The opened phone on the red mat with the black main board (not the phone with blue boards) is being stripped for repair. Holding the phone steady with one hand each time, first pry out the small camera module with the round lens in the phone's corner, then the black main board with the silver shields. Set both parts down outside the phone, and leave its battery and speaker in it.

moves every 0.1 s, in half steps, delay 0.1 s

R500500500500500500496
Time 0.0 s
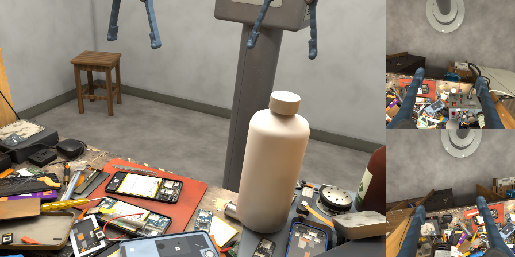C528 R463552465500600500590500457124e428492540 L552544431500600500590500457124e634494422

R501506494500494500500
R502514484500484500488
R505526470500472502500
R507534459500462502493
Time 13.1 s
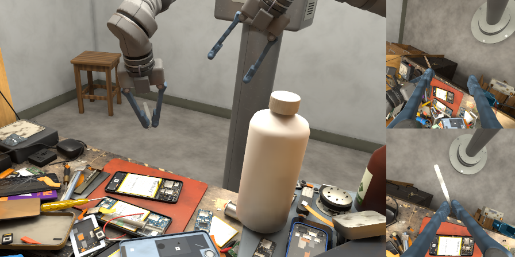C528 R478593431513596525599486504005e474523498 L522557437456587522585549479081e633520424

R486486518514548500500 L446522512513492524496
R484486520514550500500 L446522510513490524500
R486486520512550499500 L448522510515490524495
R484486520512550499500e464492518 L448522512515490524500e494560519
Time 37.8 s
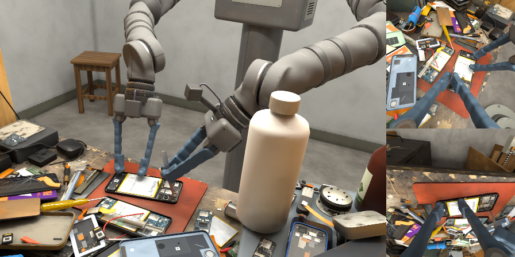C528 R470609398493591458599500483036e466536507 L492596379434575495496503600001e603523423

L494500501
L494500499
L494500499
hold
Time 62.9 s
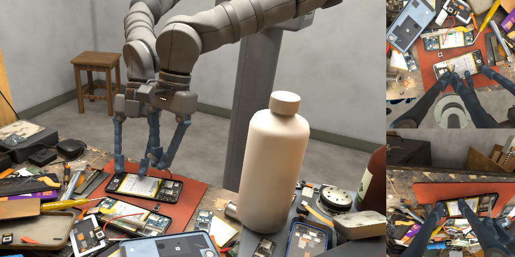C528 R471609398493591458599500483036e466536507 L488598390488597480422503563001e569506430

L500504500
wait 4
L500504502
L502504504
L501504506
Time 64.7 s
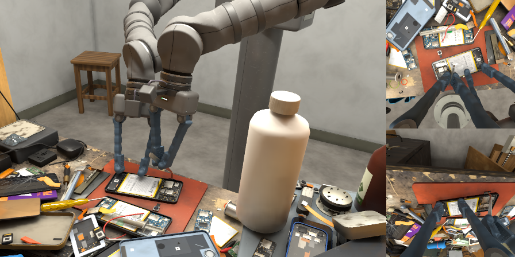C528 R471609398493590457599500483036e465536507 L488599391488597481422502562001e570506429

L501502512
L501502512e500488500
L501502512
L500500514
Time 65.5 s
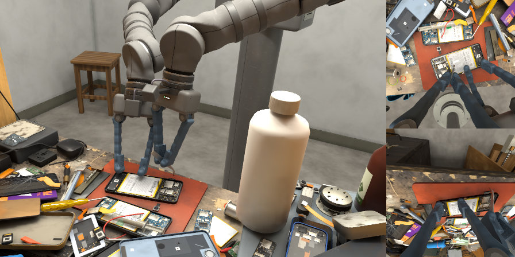C528 R470609398494590456599499484036e464537508 L489599394487597482422502562001e571504429

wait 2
L498494504494508503500
L499490506489516507500
L499484506484526512500
L499482506480534516500
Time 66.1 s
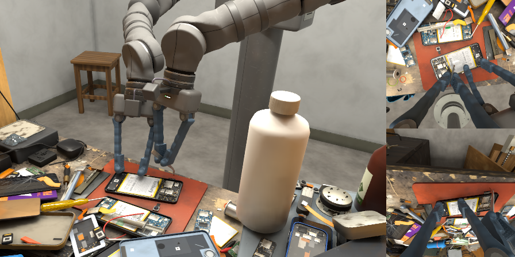C528 R470609398494590457599499484036e465536508 L489598394484597480425502566001e575502427

L500486504482540518500
L500488502484542520500
L498492502486544520500e561500479
L498496504486542518500
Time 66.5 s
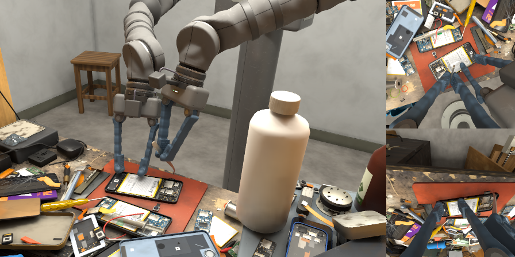C528 R470609398493590458599500483036e466536507 L489596395471592475440502580001e584501423

L498496502488536517500
L498498502490528513500
L500502500
L500506502500510504500
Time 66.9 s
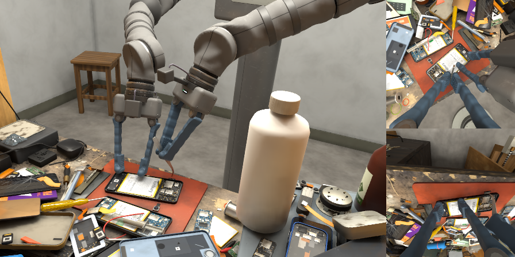C528 R470609398493591458599500483036e466536507 L489596395458588476456504590001e591502422

L500508500
L500508500
L500508502
L502506504
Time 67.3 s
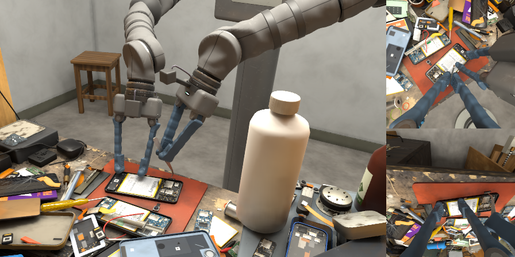C528 R470609398493591458599500483036e466536507 L489597395457587477458503591001e591503422

L501504506
L503504508
L503504508
L503504510
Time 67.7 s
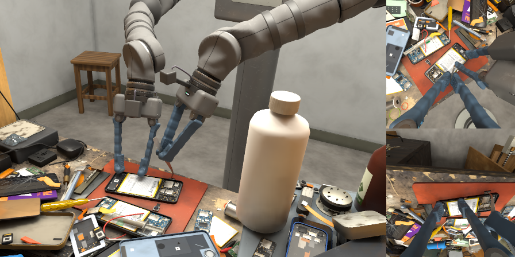C528 R471609398493591458599500483036e466536507 L489597396457587477458503591001e591503422

L503504510
L503504510
L503504510
L503504508
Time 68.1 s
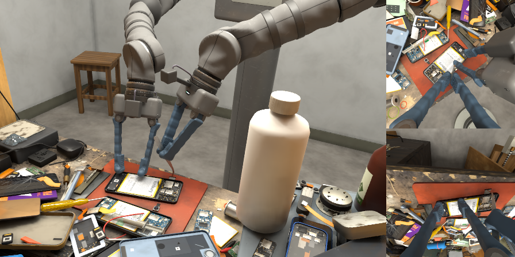C528 R471609398493591458599500483036e466536507 L489597398457587477458503591001e592503421

L503504506
hold
hold
hold
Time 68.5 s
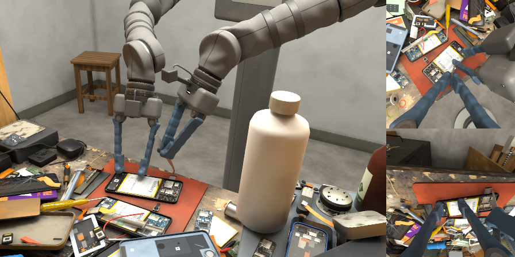C528 R471609398493591458599500483036e466536507 L489597399457587477458503591001e592503421

L502496500500500504500
L504488502497500506500
L506482501497500510500
L506478499495502511500
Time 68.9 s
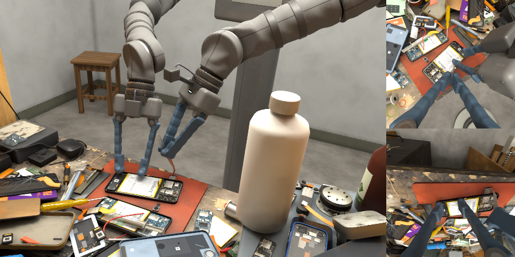C528 R471609398493591458599500483036e466536507 L490596399454586476458503591001e594502421

L511482493494508515500
L515484490491514521500
L522488486491522527500
L526488483490526533500
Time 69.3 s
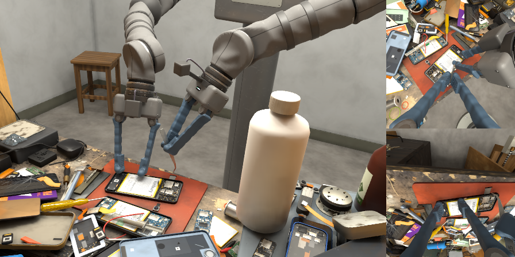C528 R471609398493591458599500483036e466536507 L492593398445580476464503593001e602504420

L526488481490528535500
L526490483490528535500
L520496486493528523500
L510498487496524514500
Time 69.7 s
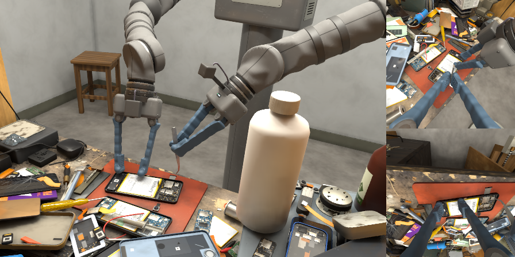C528 R471609398493591458599500483036e466536507 L496592396429568482478503597001e615508419

L500500484497520506500
L503496476498518500500e405380507
L507496473498516496500e412400512
L511496475501516492500e434430510
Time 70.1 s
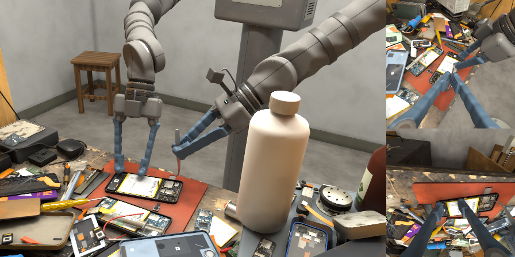C528 R471609398493591458599500483036e466536507 L496591392425566488488504599001e604494420

L510502483503516490500e459466509
L505508489504514486500e465484506
L497512492502510482500e459488507
L493514493501506476500e452488511
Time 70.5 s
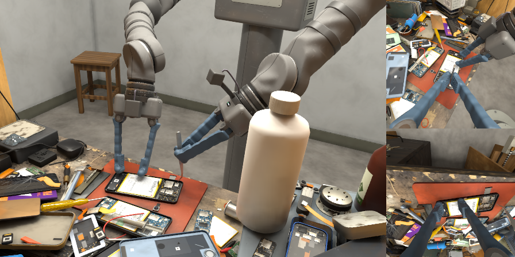C528 R471609398493591458599500483036e466536507 L497592390429570495496503600001e598489421

L489514493499504474500e448490512
L489512493499502472500e450492512
L489512493499500474500e452496513
L493510491498500480500
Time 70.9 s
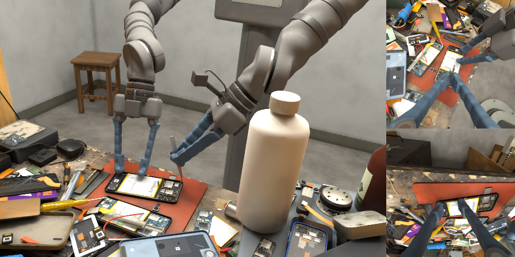C528 R471609398493591458599500483036e466536507 L495594389439579497498503600001e591488422

L495506493500500486500
L498504496
hold
hold
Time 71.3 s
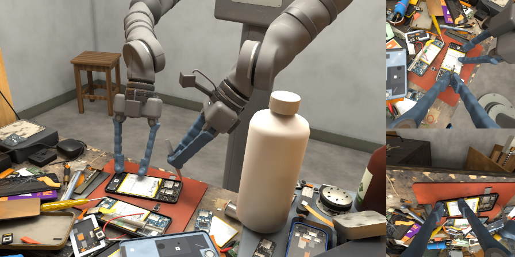C528 R471609398493591458599500483036e466536507 L495595389444583497499503600001e587488423

L500500500
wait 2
L498502500498500496500
L498504500499500494500e487500505
L496506500499500492500e483502506
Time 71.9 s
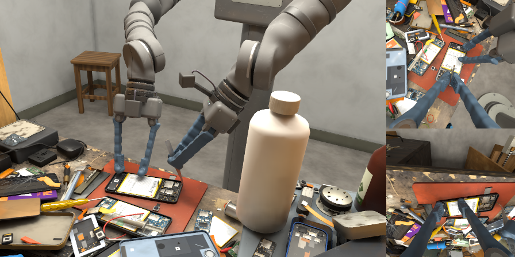C528 R471609398493591458599500483036e466536507 L495595389445584496499503600001e586487424

L496506500501500492500e488506503
L498506500
L498506500
L500508500
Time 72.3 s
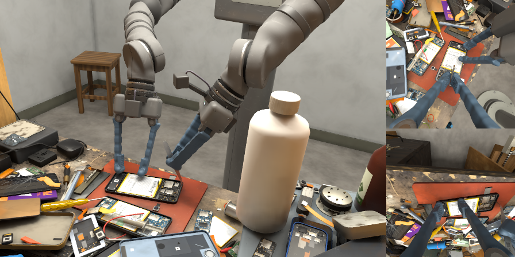C528 R471609398493591458599500483036e466536507 L494596388448586497499503600001e584488424

Le504510496
hold
hold
L500506500
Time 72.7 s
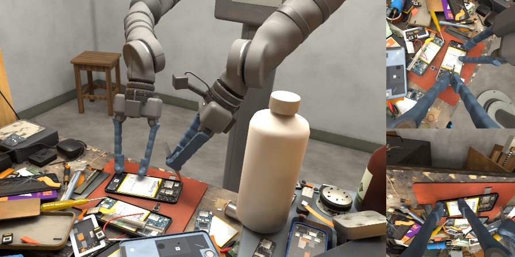C528 R471609398493591458599500483036e466536507 L494596388449586497499503600001e585489424

hold
hold
L498506502500500496500
L496506502501500492500
L494506501499500488500e473502509
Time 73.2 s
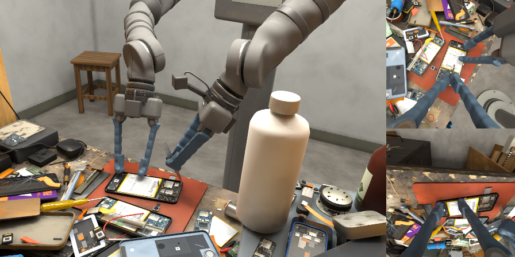C528 R471609398493591458599500483036e466536507 L494596388450586497499503600001e584489424

L494506501500500486500
L492504499500500486500
L492500499500500486500
L494500499500500486500e471504511
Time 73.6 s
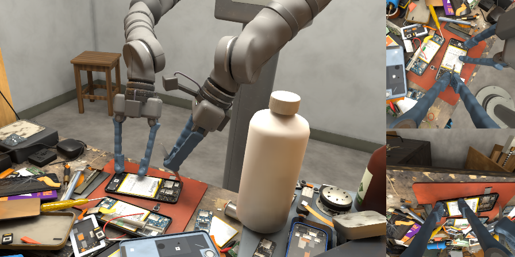C528 R471609398493591458599500483036e466536507 L493597389457590497499503600001e579489426

L494500499500500486500e477506509
L496502500e485510506
L496504500e490512503
L496504500500500496500e496512502
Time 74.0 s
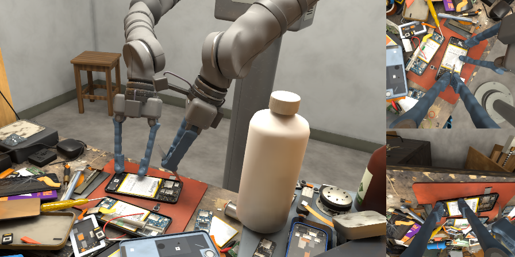C528 R471609398493591458599500483036e466536507 L492597388462593497499503600001e576490427

L498506500500500496500e498512500
hold
hold
hold
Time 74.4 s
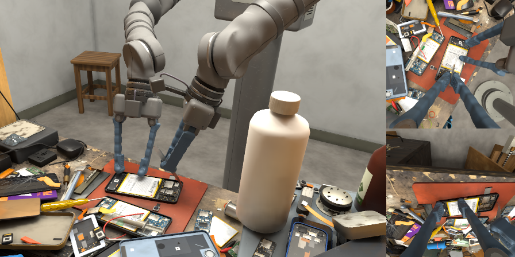C528 R471609398493591458599500483036e466536507 L492597388464593497499503600001e575492427

hold
L502500500500500504500
L504500500499500508500
L506498499500500514500e542506483
L508498499500500516500e553512478
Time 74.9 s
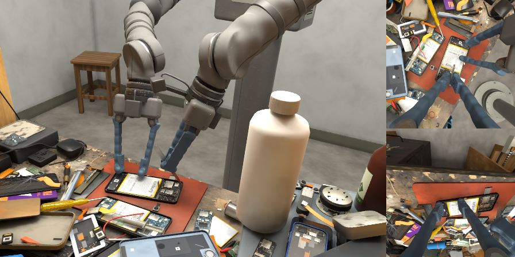C528 R471609398493591458599500483036e466536507 L492597388461592497499503600001e578492426

L508498499500500518500e557516476
L508498501500500518500e557516480
L508498501500500518500e554518482
L508498499500500518500e554520484
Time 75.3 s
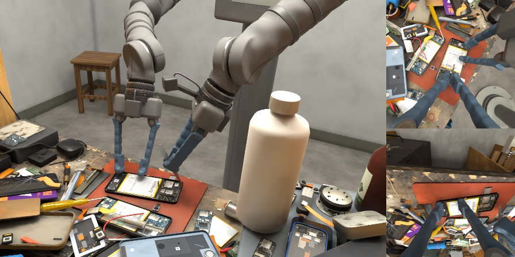C528 R471609398493591458599500483036e466536507 L493597388453588497499503600001e587494423

L508498499500500518500e552522486
L510498499500500516500e550522488
L510498499500500516500e548522489
L510498501500500516500
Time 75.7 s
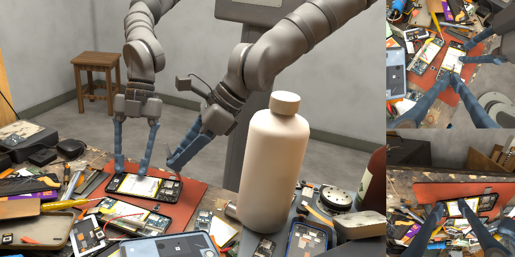C528 R471609398493591458599500483036e466536507 L495596388444583496499503600001e595497421

L508498499500500516500
L508498499501500512500
L506498499501500508500
hold
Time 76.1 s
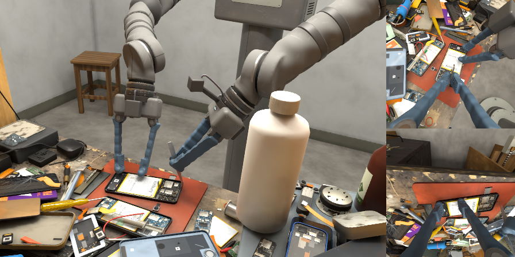C528 R471609398493591458599500483036e466536507 L496596388438578496498503600001e601500420

hold
hold
hold
L502502500500500504500
L504502500499500510500
